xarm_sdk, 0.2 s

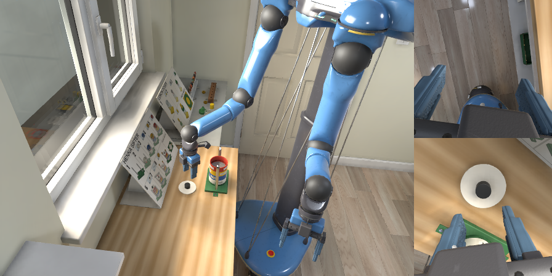R 503 -83 108, -1 0 -100, 26 -96 0, 50. L 352 491 240, 22 22 -95, 65 -76 -3, 94. Base. Camera 855 846 1076, -33 -72 -61, -92 39 4
right.set_servo_cartesian([502.7, -83.5, 108.4, 179.9, 0.4, 15.3])
right.set_gripper_position(450)
left.set_servo_cartesian([351.5, 490.7, 240.1, -178.1, -18.2, 39.7])
left.set_gripper_position(850)
base.move(0.0, 0.0, 0.0)

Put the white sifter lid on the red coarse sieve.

right.set_servo_cartesian([514.8, -83.9, 81.1, 180.0, -0.2, 15.4])
left.set_servo_cartesian([351.5, 490.5, 240.1, -178.1, -18.2, 39.7])
base.move(-0.1, -0.1, 0.0)
